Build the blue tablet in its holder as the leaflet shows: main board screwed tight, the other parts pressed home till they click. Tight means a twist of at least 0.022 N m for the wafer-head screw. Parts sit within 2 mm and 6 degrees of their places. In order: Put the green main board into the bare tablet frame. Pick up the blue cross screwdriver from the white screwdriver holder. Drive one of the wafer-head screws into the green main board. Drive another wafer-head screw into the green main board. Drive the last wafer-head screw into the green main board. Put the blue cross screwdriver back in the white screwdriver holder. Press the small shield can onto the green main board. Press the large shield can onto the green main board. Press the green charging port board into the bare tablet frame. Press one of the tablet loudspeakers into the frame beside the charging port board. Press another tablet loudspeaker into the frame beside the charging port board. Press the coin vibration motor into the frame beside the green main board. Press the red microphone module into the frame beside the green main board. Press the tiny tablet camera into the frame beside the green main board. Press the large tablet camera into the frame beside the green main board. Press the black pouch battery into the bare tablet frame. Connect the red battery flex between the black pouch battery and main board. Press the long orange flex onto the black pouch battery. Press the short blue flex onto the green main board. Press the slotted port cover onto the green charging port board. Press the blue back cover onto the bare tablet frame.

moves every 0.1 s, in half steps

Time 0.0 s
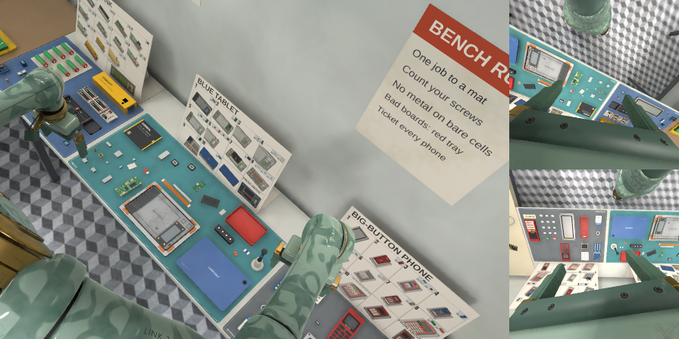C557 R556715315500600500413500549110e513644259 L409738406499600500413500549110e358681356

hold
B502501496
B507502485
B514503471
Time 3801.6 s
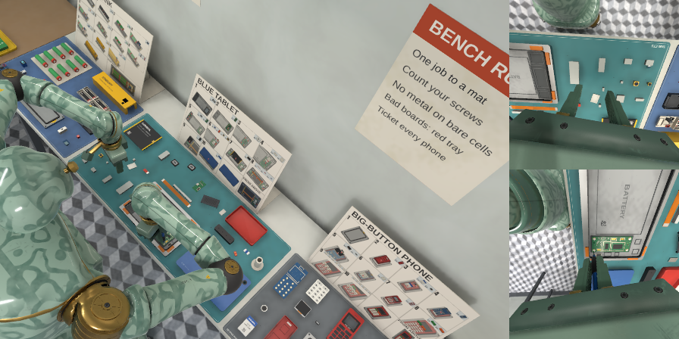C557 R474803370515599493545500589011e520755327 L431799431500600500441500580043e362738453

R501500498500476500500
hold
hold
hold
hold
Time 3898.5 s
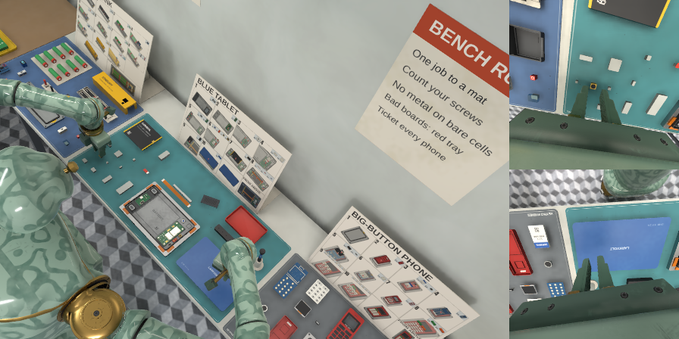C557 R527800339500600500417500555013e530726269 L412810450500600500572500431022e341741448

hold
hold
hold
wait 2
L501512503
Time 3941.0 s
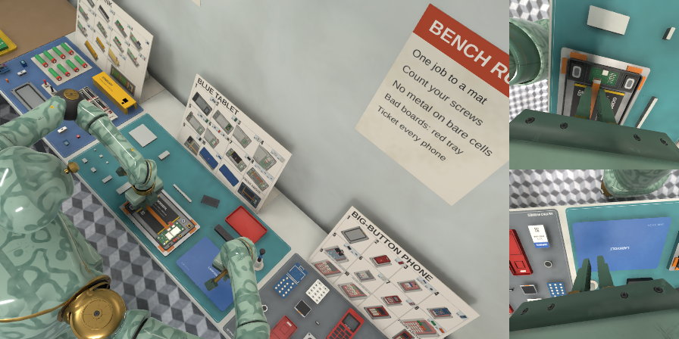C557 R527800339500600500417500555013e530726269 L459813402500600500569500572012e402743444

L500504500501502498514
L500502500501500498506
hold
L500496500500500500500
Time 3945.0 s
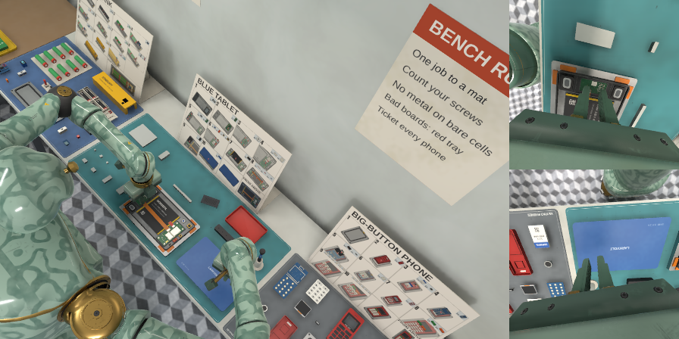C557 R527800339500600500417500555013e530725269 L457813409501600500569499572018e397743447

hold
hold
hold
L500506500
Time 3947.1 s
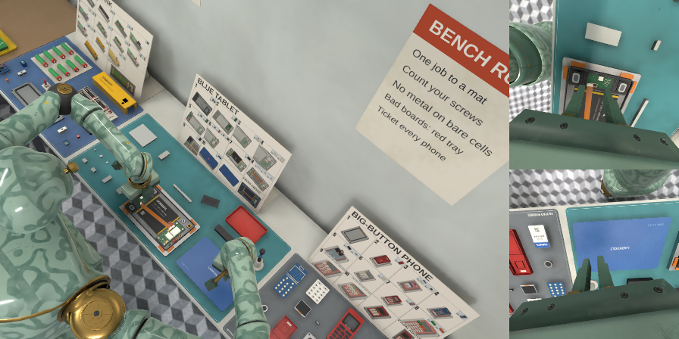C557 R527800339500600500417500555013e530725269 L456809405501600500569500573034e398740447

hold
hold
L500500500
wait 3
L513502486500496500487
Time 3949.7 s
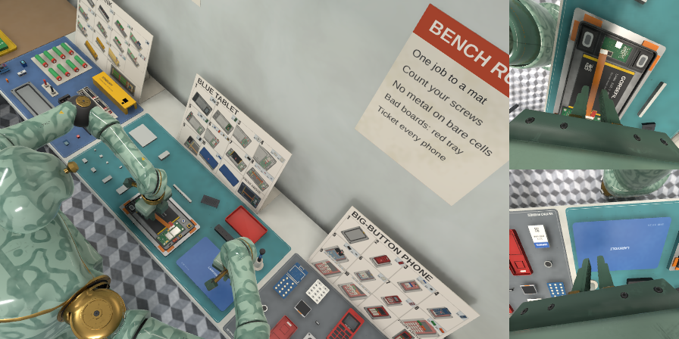C557 R527800339500600500417500555013e530725269 L467812394501600500560500580021e412742439

L498514499
L498510499
L498506499
hold
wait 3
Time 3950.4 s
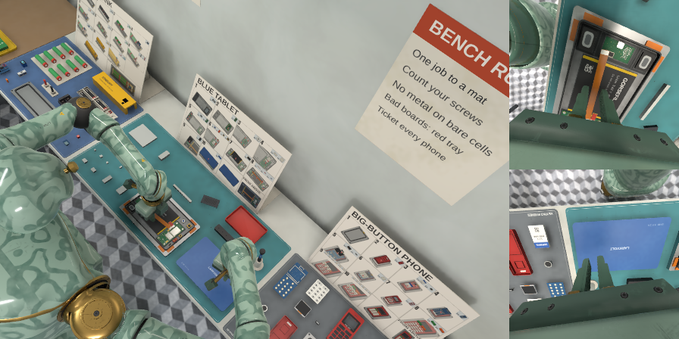C557 R527800339500600500417500555013e530725269 L467814394501600500560500580021e412743438

L500500500500500500494
hold
hold
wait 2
L498500499500500500495
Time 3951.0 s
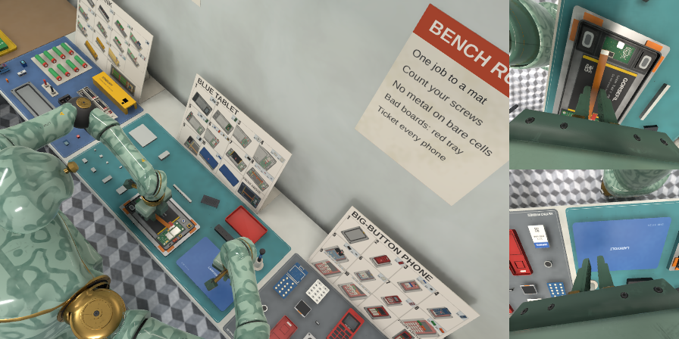C557 R527800339500600500417500555013e530725269 L467814394501600500560500580015e412743438

hold
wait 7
L500498500
L500496500500502500500
L500496500500512500500
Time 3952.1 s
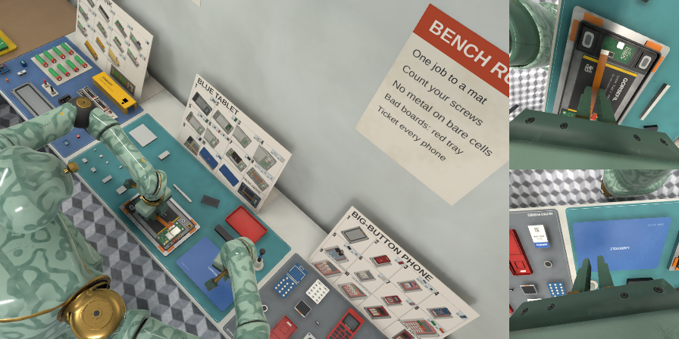C557 R527800339500600500417500555013e530725269 L467814394501600500560500580012e412743439

L498496499500522500500
L498498499500518500500
hold
hold
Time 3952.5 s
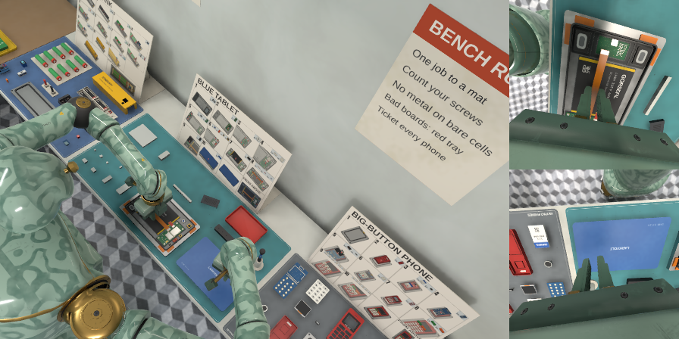C557 R527800339500600500417500555013e530725269 L467813394500600500569500572012e411743439

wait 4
L500500500
L500502500
L500504500
hold
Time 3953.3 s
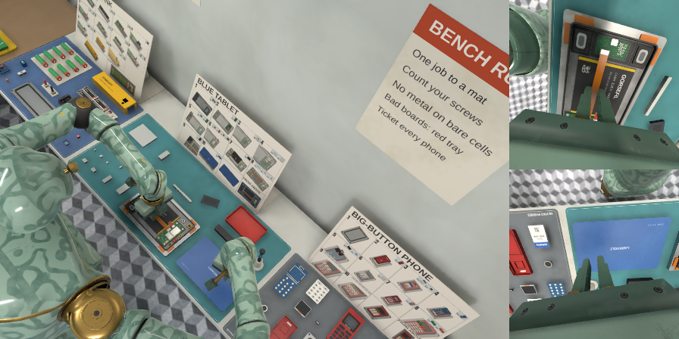C557 R527800339500600500417500555013e530725269 L467814394500600500569500573012e412744438

hold
hold
hold
L498500499500500500505
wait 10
L500496500
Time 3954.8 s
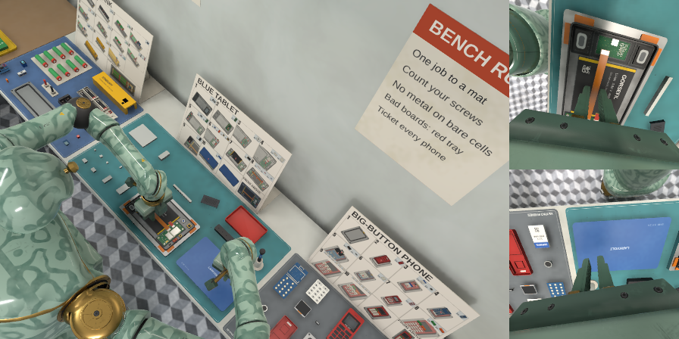C557 R527800339500600500417500555013e530725269 L467814394500600500569500573017e411744439

L502492496
L508490486
L518490473
L533494453
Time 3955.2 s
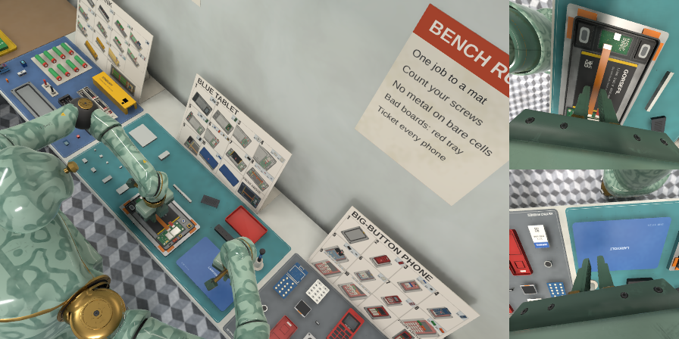C557 R527800339500600500417500555013e530725269 L468812392500600500569500573017e414743437

L539498443
L532502451501500498500
L518504468
hold
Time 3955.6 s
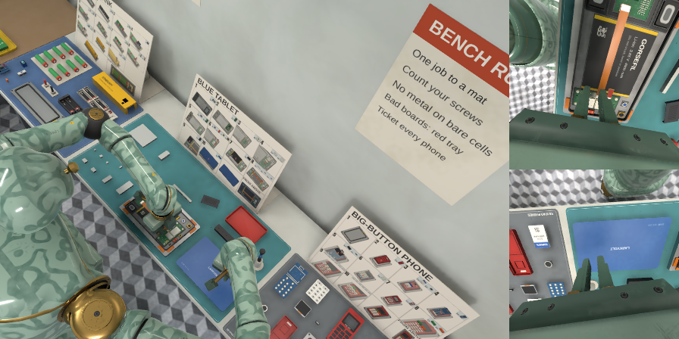C557 R527800338500600500417500555013e530725269 L475813382501600500569499573017e422743429

L502500496
L500502500
L500504500
L500506500
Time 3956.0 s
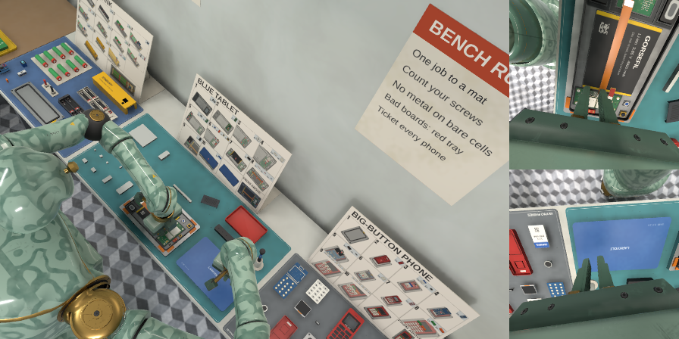C557 R527800339500600500417500555013e530725269 L476813381501600500569499573017e423744429

L500506500
hold
hold
hold
L500496500
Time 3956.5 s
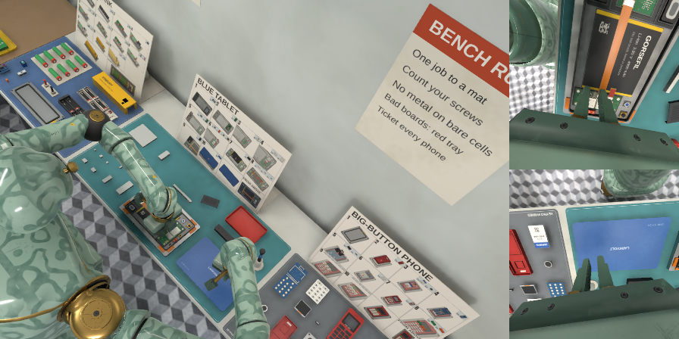C557 R527800339500600500417500555013e530725269 L476814381501600500569499573017e423744429

L497492501e497502503
L491490511
L481492524
L468494545
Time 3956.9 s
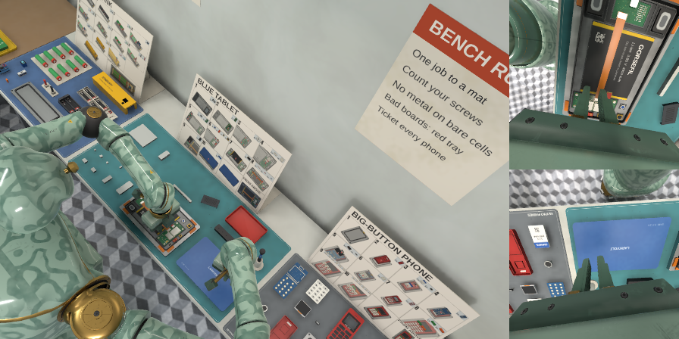C557 R527800339500600500417500555013e530725269 L474812384501600500569499573017e420744431

L456498564
L446500575
L444500576
L449500570499500502500
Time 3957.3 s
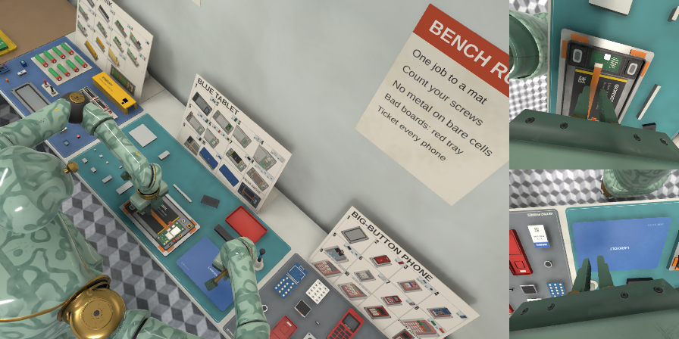C557 R527800339500600500417500555013e530725269 L462812400502600500569499573017e407743442

L458500558
L472502540
L484504523
L491506511
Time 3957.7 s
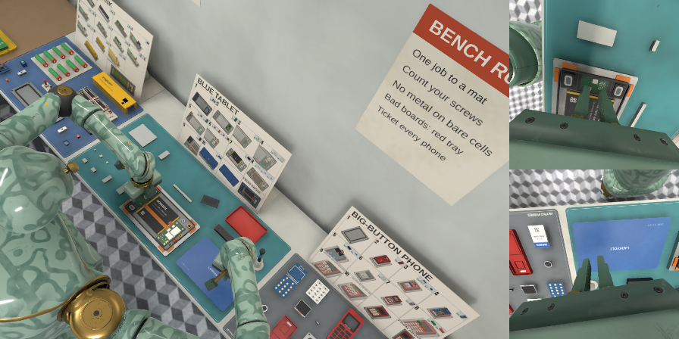C557 R527800339500600500417500555013e530725269 L457813408501600500569499573017e397742447

L497506503
L500506500
L500506500
hold
hold
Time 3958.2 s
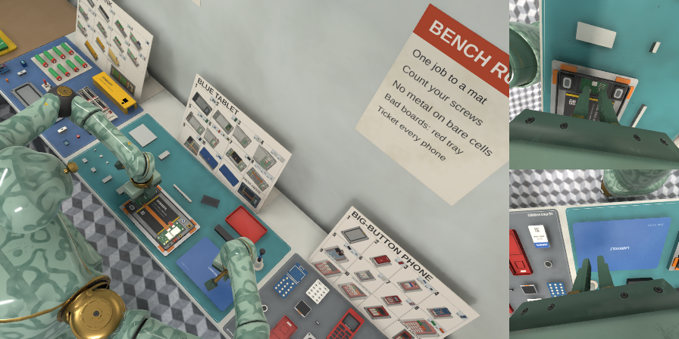C557 R527800339500600500417500555013e530725269 L457814408501600500569499573017e397743447

hold
R494502524494506504518 L498496499
R488508549485512511500e521490583 L497488501
R484512574478516517500 L490476509
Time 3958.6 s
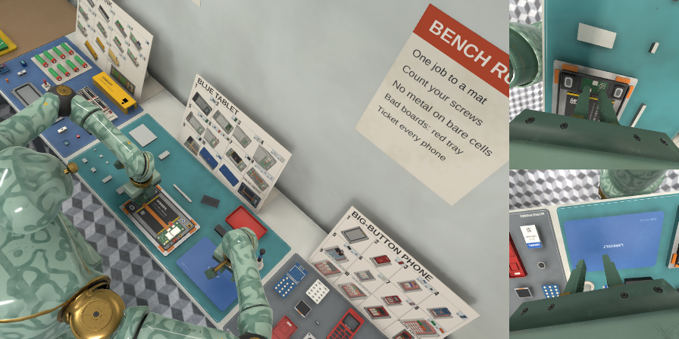C557 R525801345494600493420500560031e533725277 L456812408501600500569499573017e397742447

R484514584474518521500 L479466519
R491518587473518523500 L459460535
R506522589475514522500 L444460550
R529526584480508517500 L435464557499500502500
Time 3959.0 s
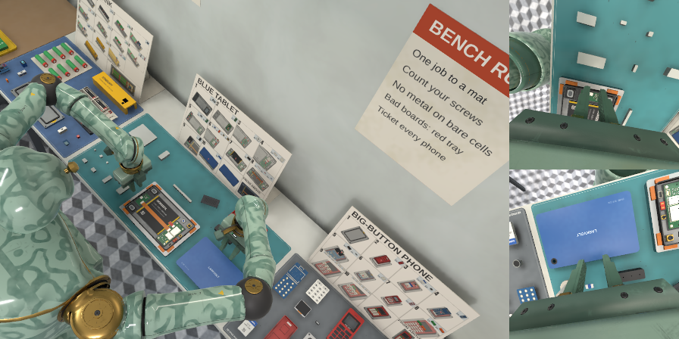C557 R525805361478595477427500568031e533726306 L449805415501600500569499573017e387736451

R549528573483502515500 L434466559
R564530544488500512500 L435470557
R570530514492500508500 L438476554
R559524488497500503500e479542528 L452490541
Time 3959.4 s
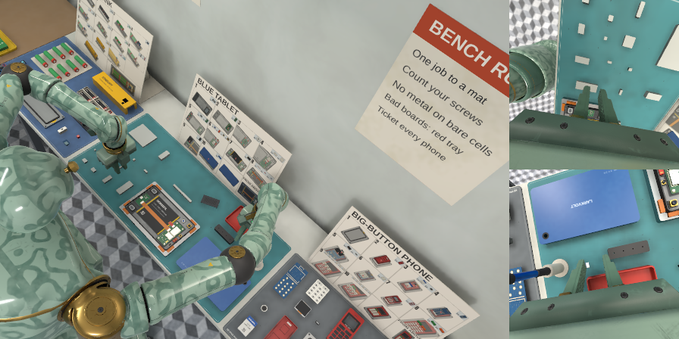C557 R538811372468589467428500569031e525736328 L434799429501600500569499573017e369732454

R541514476e496526500 L469500526
R522508479 L486504513
hold
hold
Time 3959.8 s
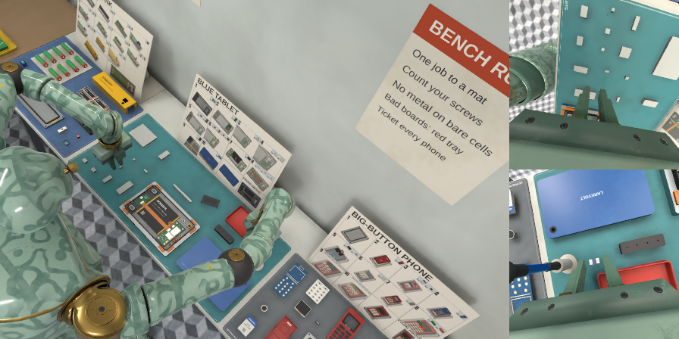C557 R542813369468589467428500569031e524739328 L431799431500600500569500572017e364732454

R503498499
hold
hold
hold
R498510495500498500497
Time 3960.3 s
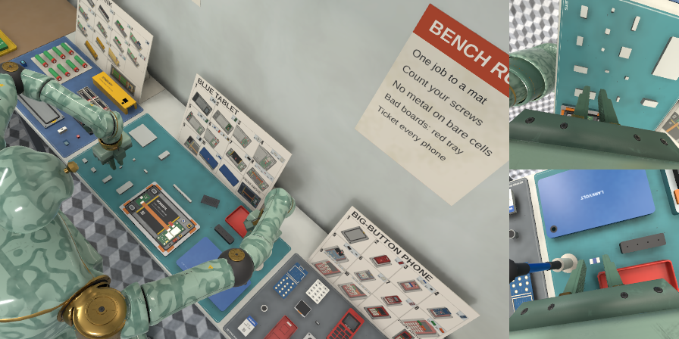C557 R542813369469589467428500569031e524739328 L431799431500600500569500573017e364732454

R495520491
R493522491
R495516491
R496508494
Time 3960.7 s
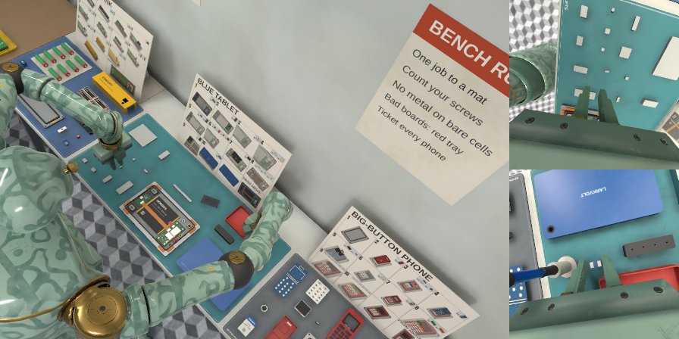C557 R541817367469589467427500569028e525741327 L431799431500600500569500573017e364732454

hold
R498502499
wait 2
R496500500
hold
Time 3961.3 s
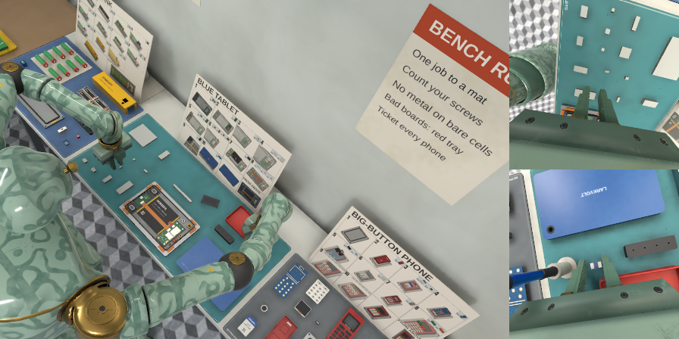C557 R541817367469589467427500569028e525741326 L431799431500600500569500573017e364732454

R496500500
L498498499
R496500498500500500495
hold
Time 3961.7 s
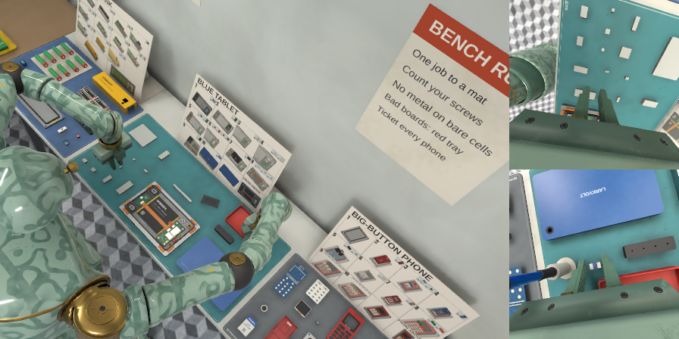C557 R541817367469589467427500569024e525741326 L431799431500600500569500573017e364732454

R498500499
hold
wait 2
R498500499500500500495
hold
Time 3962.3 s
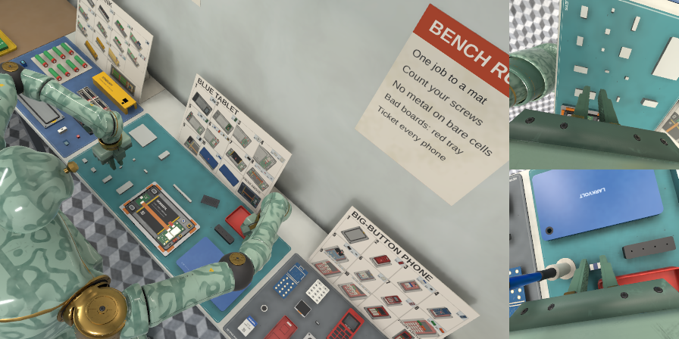C557 R540817367469589467427500569022e525741326 L431799431500600500569500573017e364732454

hold
hold
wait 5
R500500500500500500505
hold
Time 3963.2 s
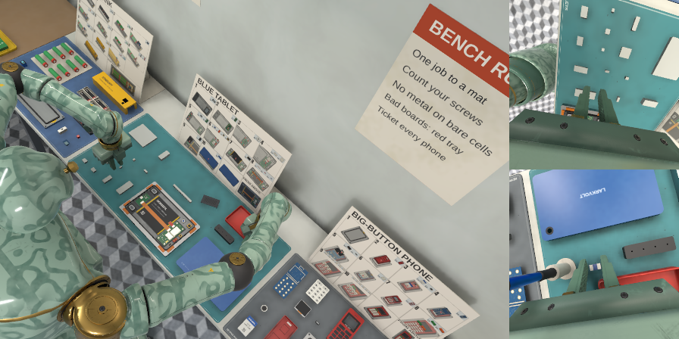C557 R540817367469589467427500569025e525741326 L431799431500600500569500573017e364732454

hold
hold
hold
R500500500
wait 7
R502500501500500500497
hold
hold
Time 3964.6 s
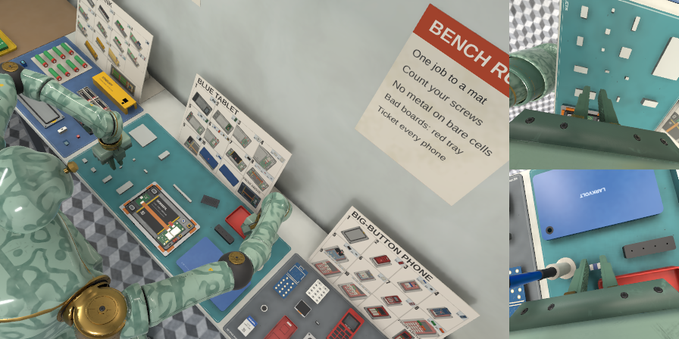C557 R541817367469589467427500569022e525741327 L431799431500600500569500573017e364732454

hold
hold
hold
hold
hold
hold
R500500500500500500496
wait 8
R500496500
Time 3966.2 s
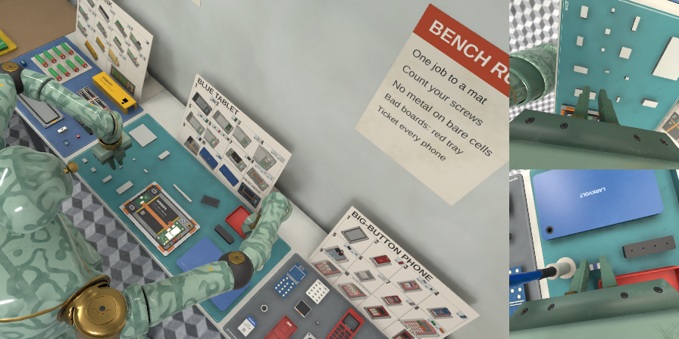C557 R541817367469589467427500569021e525741327 L431799431500600500569500573017e364732454

R500488504
R492472518
R476462531
R444466539
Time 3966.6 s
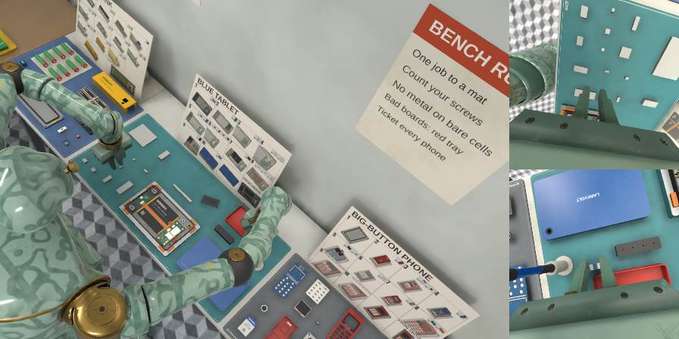C557 R539812371469589467427500569021e524739328 L431799431500600500569500573017e364732454

R415476536
R398486515
R389492494
R386496482e515480474
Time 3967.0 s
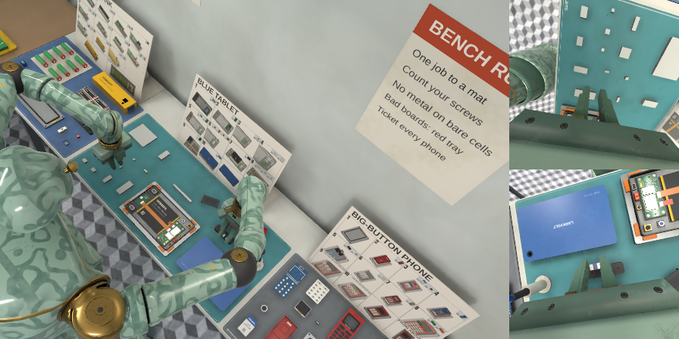C557 R519809375470589467427501568021e526735326 L431799431500600500569500572017e364732454

R387496480
R386496482499502502500
R386496482
R388498483
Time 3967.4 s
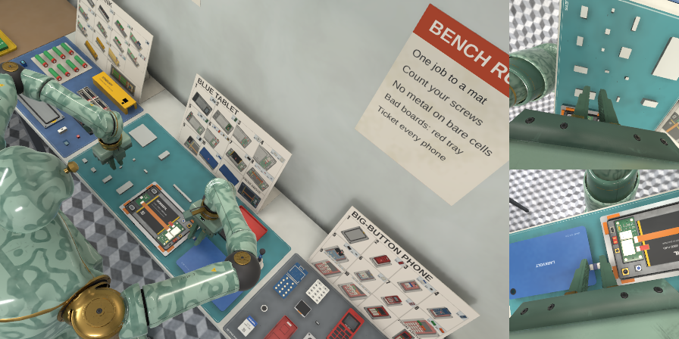C557 R495808371470589467427501569021e528732324 L431799431500600500569500573017e364732454

R393502485
R419514492
R447520497
R475514498
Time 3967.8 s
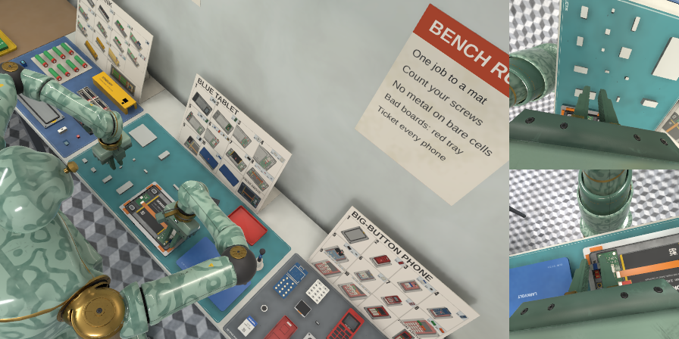C557 R478811369469589467428501569021e526734328 L431799431500600500569500573017e364732454

hold
R498500499
hold
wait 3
R500502500
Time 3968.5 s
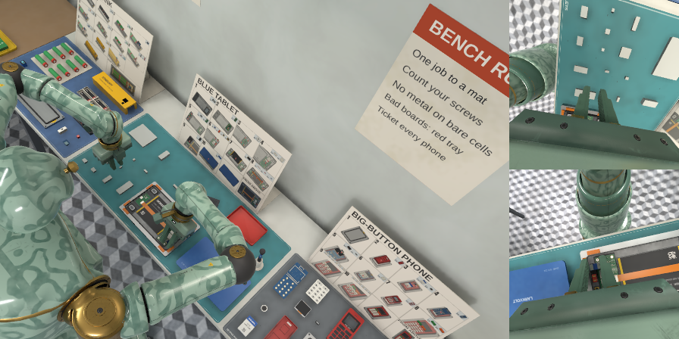C557 R477811369469589467428500569021e525734328 L431799431500600500569500573017e364732454

R500506500
R498506499
R500504500
R500502500
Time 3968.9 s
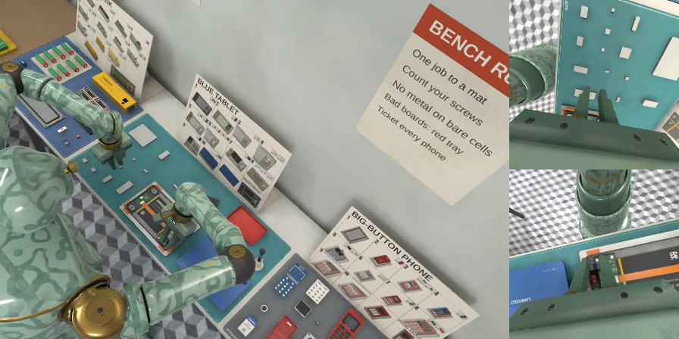C557 R477813370469589467428500569021e525735328 L431799431500600500569500573017e364732454

hold
hold
R501500498500500500504
hold
hold
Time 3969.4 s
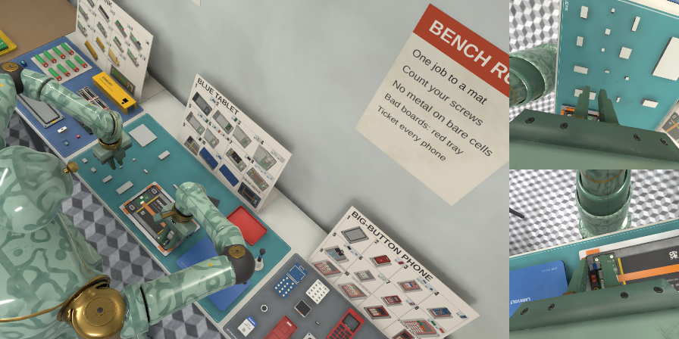C557 R477812370469589467428500569024e525735328 L431799431500600500569500573017e364732454

hold
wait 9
R499498497
R501496498503500499500
R503496499512502488500
